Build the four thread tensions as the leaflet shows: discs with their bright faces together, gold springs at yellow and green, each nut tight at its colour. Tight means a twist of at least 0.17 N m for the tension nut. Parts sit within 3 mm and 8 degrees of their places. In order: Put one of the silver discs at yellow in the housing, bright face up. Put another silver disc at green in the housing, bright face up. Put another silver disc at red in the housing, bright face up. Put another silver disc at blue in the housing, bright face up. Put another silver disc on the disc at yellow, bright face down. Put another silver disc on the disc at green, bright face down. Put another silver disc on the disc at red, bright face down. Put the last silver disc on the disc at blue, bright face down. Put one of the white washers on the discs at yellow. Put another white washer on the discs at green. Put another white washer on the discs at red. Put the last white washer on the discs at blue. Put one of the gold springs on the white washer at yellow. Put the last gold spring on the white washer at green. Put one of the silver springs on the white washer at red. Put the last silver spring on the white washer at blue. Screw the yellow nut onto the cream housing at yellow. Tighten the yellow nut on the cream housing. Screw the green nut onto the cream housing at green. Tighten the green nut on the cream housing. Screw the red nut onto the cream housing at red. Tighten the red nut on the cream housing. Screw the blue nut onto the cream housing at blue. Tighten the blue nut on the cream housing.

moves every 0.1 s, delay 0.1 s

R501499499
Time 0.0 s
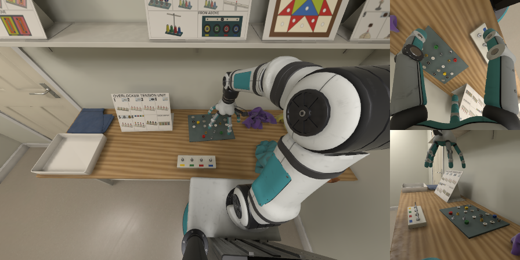C556 R543646361500600500400500505158t500410647i585472647m553573647r447573647l415472647e550532273

R501501499
R501507499e500508500
R501515499e500517499
R501522499e500522500
R501526499e500522502
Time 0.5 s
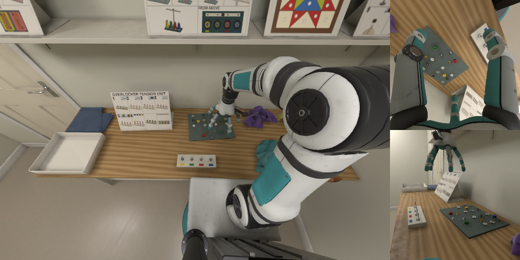C555 R540649367500600500400500504158t500410647i585472647m553573647r447573647l415472647e548533280

R501525499e500521502
R501520499e500520500
R501518499e500520499
R501519499e500520500
R501519499e500520500
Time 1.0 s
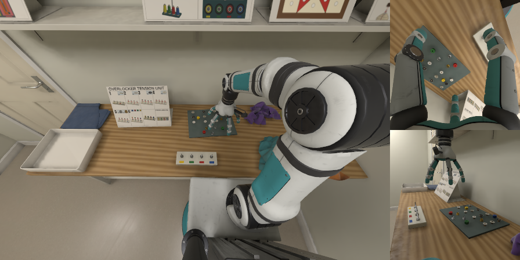C555 R541647373500600500400500505158t500410647i585472647m553573647r447573647l415472647e547532286

R501517499e500520499
R501513499e500519496
Re500512496
hold
hold
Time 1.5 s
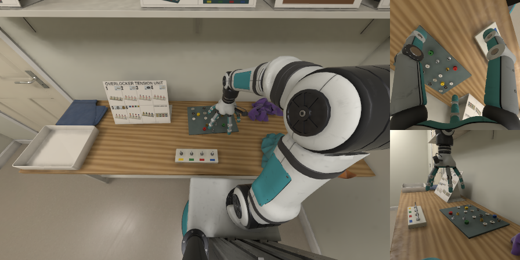C555 R534645367500600500400500504158t500410647i585472647m553573647r447573647l415472647e542532279

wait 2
Rt500501500i499501500m499499500r501499500l501501500
R501499500500501500500t500505500i495502500m497496500r503496500l505502500
R501499503500502500500t500508500i492502500m495494500r505494500l508502500
R501499505501503500500t500510500i491503500m494492500r506492500l509503500
R501498506500503501500t500510500i491503500m494492500r506492500l509503500
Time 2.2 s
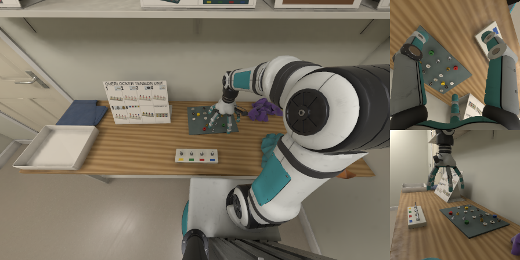C555 R534645368500600500400500506150t500417647i579474647m549567647r451567647l421474647e542532280

R501498508500504501500t500508500i490503500m494491500r506491500l510503500
R501498511500505500500t500506500i490503500m494491500r506491500l510503500
R501497512500505500500t500505500i490503500m494491500r506491500l510503500
R501496514500506500500t500506500i490503500m494491500r506491500l510503500
R501496516501507500500t500507500i490503500m494491500r506491500l510503500
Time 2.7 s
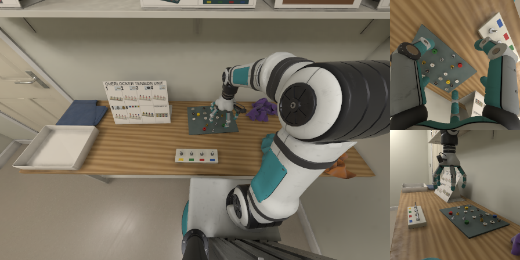C555 R534644374500600500401500515121t500429647i564479647m539554647r461554647l436479647e542533286

R501496518501507500500t500508500i490504500m493491500r507491500l510504500
R501495519500507500500t500508500i489504500m493491500r507491500l511504500
R501495521500507500500t500508500i489504500m493491500r507491500l511504500
R501495522500508500500t500508500i489503500m493491500r507491500l511503500
R501496521500509500500t500508500i489503500m493490500r507490500l511503500
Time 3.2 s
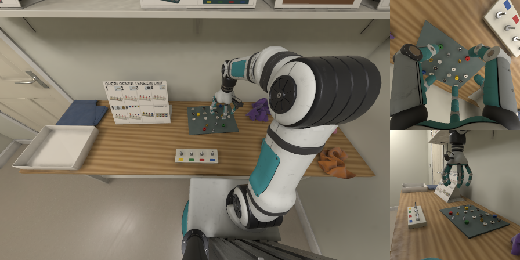C555 R534642386500600500404500528091t500441647i549484647m530541647r470541647l451484647e541537295

R501496521501509500500t500509500i489504500m493490500r507490500l511504500
R501495521501508500500t500510500i488504500m493490500r507490500l512504500
R501494522501508500500t500511500i488504500m493490500r507490500l512504500
R501495522500509500500t500511499i488504499m493490499r507490499l512504499
R501496521500509500500t500511499i494502499m496495499r504495499l506502499
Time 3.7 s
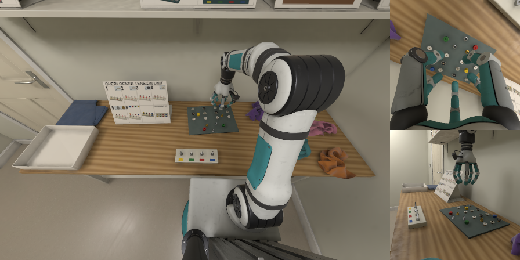C555 R534639398500600500410500544057t500456647i532490647m519527647r481527647l468490647e541541304

R501495521501508500500t500511500i494502500m497495500r503495500l506502500
R501495521501508500500t500512500
R501495520500509501500t500506500i499500500m499499500r501499500l501500500
R501496520500508501500t500507497i487504494m492489494r508489494l513504494
R502496518501508500500t500501500i499500500m499500500r501500500l501500500
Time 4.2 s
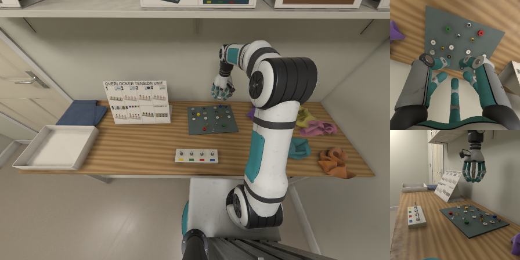C555 R534637412500600500420500559035t500472646i523492646m514519646r486519646l477492646e541547313

R501496515501508500500t500501500i501500500m500501500r500501500l499500500
R501496513500507500500t500507497i493502496m495494496r505494496l507502496
R501497512500506500500t500516492i479507488m488483488r512483488l521507488
R501497510500506500500t500516492i478507487m487481487r513481487l522507487
R501497508501506500500t500493504i510497505m507509505r493509505l490497505
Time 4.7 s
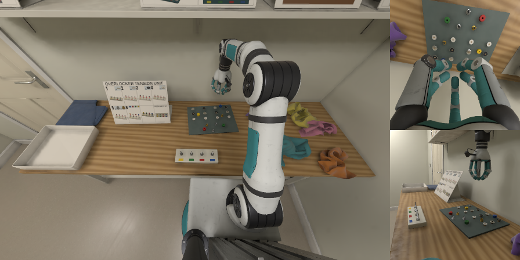C555 R534636419500600500428500570007t500485640i508496638m506508639r494508639l492496638e540552320

R501498506501505500500t500489507m509513508r491513508
R501498505500504500500
R501498503500503500500
R501499502500503500500
R501499501
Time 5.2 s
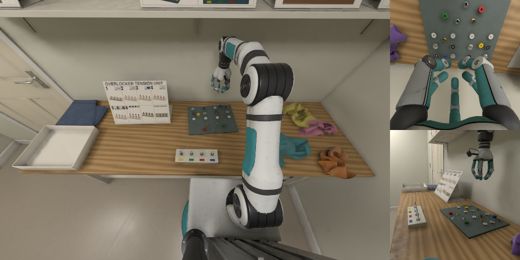C555 R534635422500600500433500575034t500474647i523493646m515520647r485520646l477493646e540554322

R501499501
R501498500
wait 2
R501499499
hold
R502498498
hold
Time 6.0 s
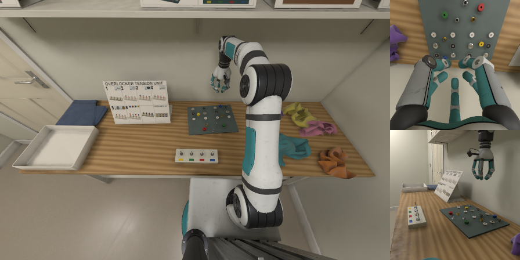C555 R534635423500600500434500575035t500474647i523493646m515520647r485520647l477492646e540555322

hold
hold
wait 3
R501503500500497500500t500502499i499500500m499498499r501499499l501500500
R501509503500493500500t500505498i495502498m496494497r504495497l505502498
R502518506500488500500t500501500i499500500m499499500r501499500l501500500
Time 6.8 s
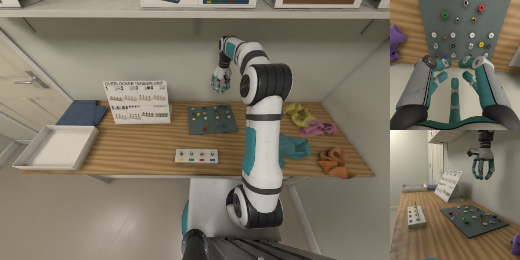C555 R534636423500600500432500573033t500475646i523493646m514520646r486520646l477493646e540556323

R503527509501483501500t500503499i495501498m497496498r503496498l505501498
R503537513501478501500t500498501i502499501m502503501r498502501l498499501
R502544516500476500500r499502501
R502547517500475500500m502503502r498503502
R502546516501475500500
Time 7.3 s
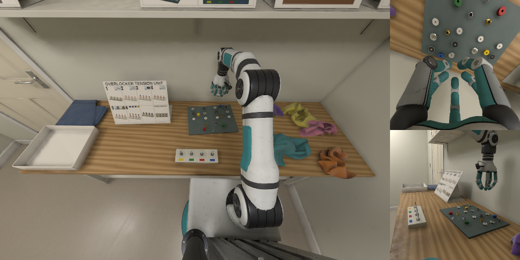C555 R534655431500600499409500542031t500476646i522493646m514519646r486519646l478493646e540568334

R503539512501478500500
R502531509501481500500
R502522506501486500500
R501515503501491500500
R501507500500495500500
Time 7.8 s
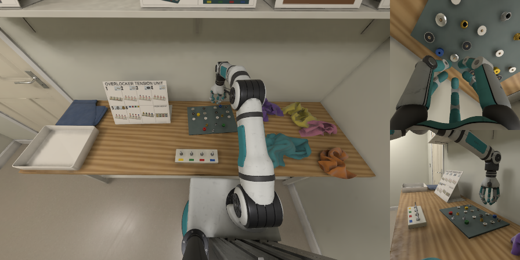C555 R535674436500600500400500508033t500476646i523492646m514520647r486520647l477492646e540579340

R501503499
hold
hold
hold
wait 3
R500502499
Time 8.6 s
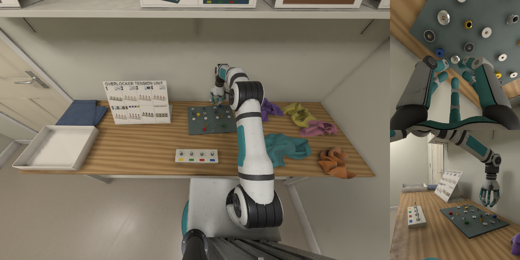C555 R535676437500600500400500505033t500476646i523492646m514520647r486520647l477492646e540580340

R500506499
R500510499
R501512499
R501513499
R501512499
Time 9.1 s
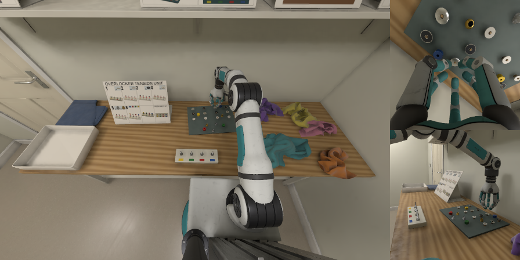C555 R535682437500600500400500505033t500476646i523492646m514520647r486520647l477492646e540582341

R501512499
R501513499
R501513499
R501512499
R501510498
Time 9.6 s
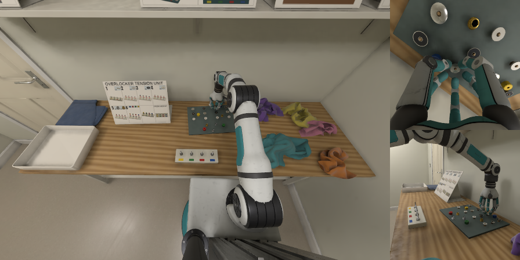C555 R535689437500600500400500505033t500476646i523492646m514520647r486520647l477492646e540586343

R501509498
R500505499
R500502499
hold
hold
R501500499
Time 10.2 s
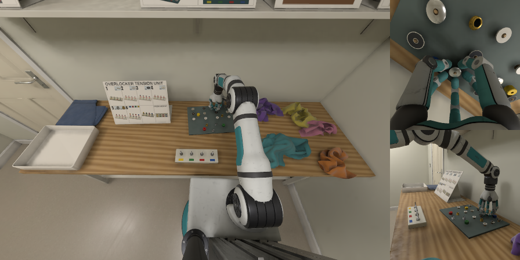C555 R535691437500600500400500505032t500476646i523492646m515519647r486519646l477492646e540587344

R501499499t500501500m498499500r501499500
Rt500505500i496501500m497496500r503496500l503501500
hold
Rt500504500l504501500
Rt500502499i498501499m497497498r502497498l503501499
R501499499t500504498i495502498m496495497r504495497l505502498
hold
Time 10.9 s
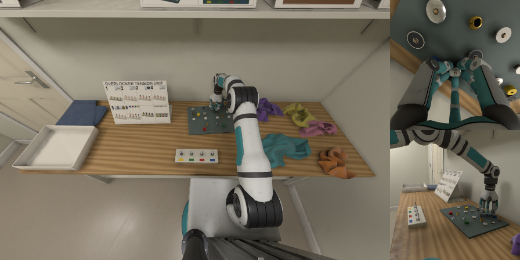C555 R535691437500600500400500505023t500480646i519493646m512516646r489516646l481494646e540587343

R501497499r503496498
R501495499
R501493499
R501492499
R501491499
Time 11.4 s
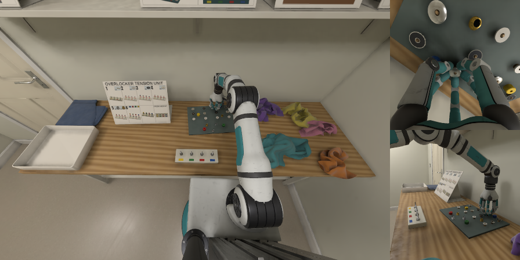C555 R535690437500600500400500505022t500481646i518494646m511515646r489515646l482494646e540586343

R500491499
hold
hold
R501499499
hold
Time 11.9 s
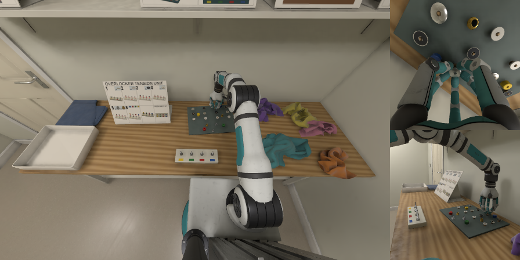C555 R535687437500600500400500505022t500481646i518494646m511515646r489515646l482494646e540585343

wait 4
R501494499
R501489498
R500480496
R497473493500501500500
R493472486
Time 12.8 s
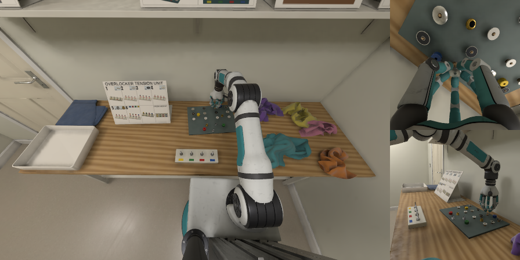C555 R534679435500600500400500506022t500481646i518494646m511515646r489515646l482494646e540580340

R488476478500501500500
R482484469
R478493461500501500500
R475498456500502500500
R475498455
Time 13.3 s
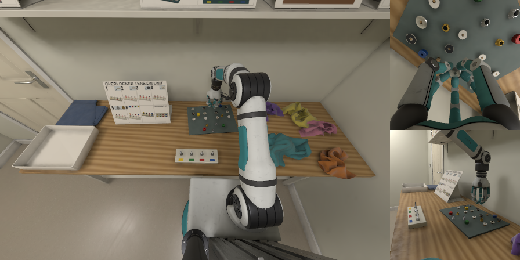C555 R525673420500600501400500508022t500481646i518494646m511515646r489515646l482494646e535562328

R474498455499501501500
R474499455499502501500
R474499455
R474499455500501500500i496501497m498496498
R474499455500502500500
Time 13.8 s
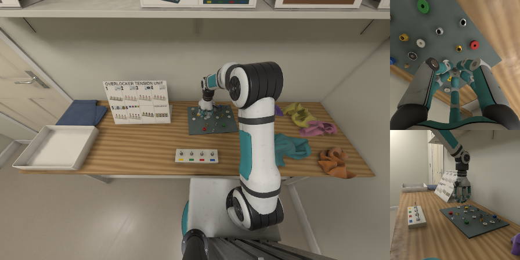C555 R511673396500600501401500510022t500481646i518494646m511515646r489515646l482494646e530549314

R474499455
R474499455499501500500
R474499455499502500500
R474499455
R474499455499501501500
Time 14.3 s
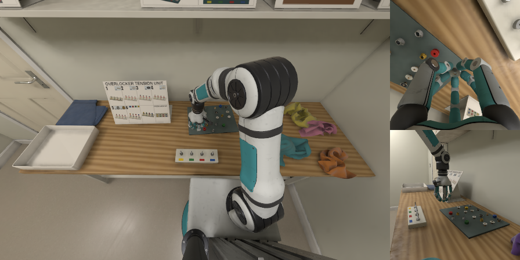C555 R496673371501600501401501514022t500481646i518493645m512515646r489515646l482494646e526541300

R474499455500501501500
R475499455i496501499m498497499l504501498
R475499456499501501500
R476500459
R480502465499501500500
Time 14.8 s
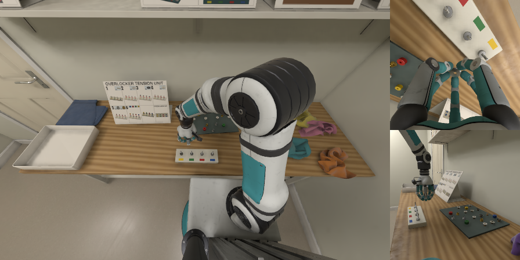C555 R481673347500600501401500516022t500481646i519493646m512515646r489515646l482494645e523537288

R485503472
R490504481
R494505489500500501500
R498504495
R500502498
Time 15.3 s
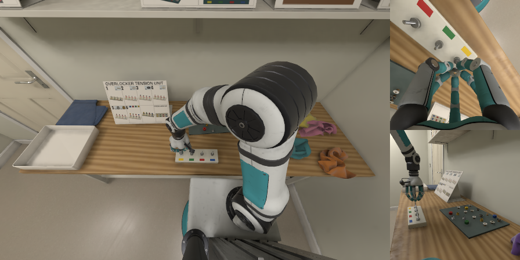C555 R479672339500600500402500518022t500481646i518493646m512515646r489515646l482494645e525533288

Ri496502498m497497498l504500498
hold
hold
hold
hold
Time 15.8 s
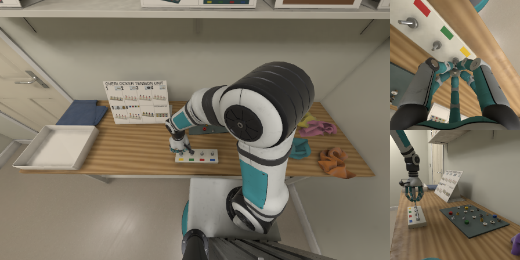C556 R479673338500600500402500518022t500481646i519494646m512515646r489515646l482493645e524533288

hold
R501502499
R500504498
R500505498i496501498l503502498
R501504499
R501503499
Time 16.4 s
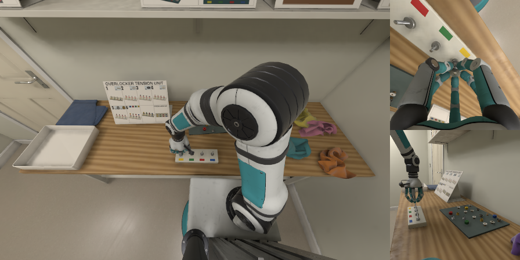C556 R478675338500600500402500518022t500481646i519494646m512515646r489515646l482494645e523534289

R501502499
R501502499
R501502500
hold
hold
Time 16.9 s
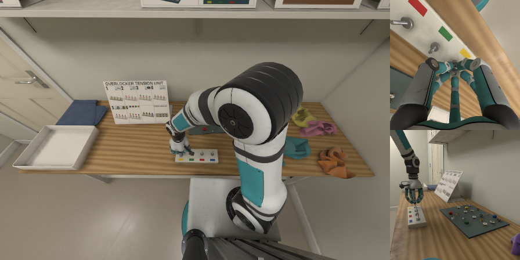C556 R478676338500600500402500518022t500481646i518493646m512515646r489515646l482494645e522535290

hold
R501500499
R501501499
R501503499
R501506499
R501510499
R501512499
